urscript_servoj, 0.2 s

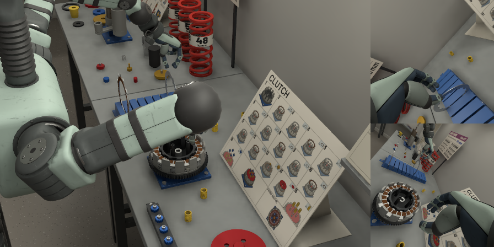R joints 120 21 54 114 18 9 -47, 453 52 193, -2 19 -98, 63 77 13, 30, tips 13 18 104, 20 60 105, 5 61 105, -8 34 56. L joints 147 65 16 95 37 -6 -60, 512 451 183, -6 -4 -100, -100 -5 6, 12, tips 12 -27 104, 20 -52 105, 6 -52 105, -8 -34 55. Torso joints 699. Base. Camera 52 -1069 1054, 26 78 -57, 95 -32 -1
servoj([2.0869, 0.3580, 0.9413, 1.9963, 0.3180, 0.1554, -0.8137]) # right
rq_move(162) # right
set_thumb([0.013, 0.018, 0.104]) # right
set_index([0.020, 0.060, 0.105]) # right
set_middle([0.005, 0.061, 0.105]) # right
set_ring([-0.008, 0.034, 0.056]) # right
servoj([2.5709, 1.1288, 0.2852, 1.6616, 0.6524, -0.0981, -1.0391]) # left
rq_move(216) # left
set_thumb([0.012, -0.027, 0.104]) # left
set_index([0.020, -0.052, 0.105]) # left
set_middle([0.006, -0.052, 0.105]) # left
set_ring([-0.008, -0.034, 0.055]) # left
set_torso([0.699])
set_base([0.000, 0.000, 0.0000])

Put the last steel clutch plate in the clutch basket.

set_ring([-0.008, 0.035, 0.055]) # right
servoj([2.5877, 1.1772, 0.2541, 1.6711, 0.5918, -0.0529, -1.1437]) # left
set_index([0.020, -0.052, 0.106]) # left
set_middle([0.006, -0.052, 0.106]) # left
set_base([0.000, 0.000, -0.0002])
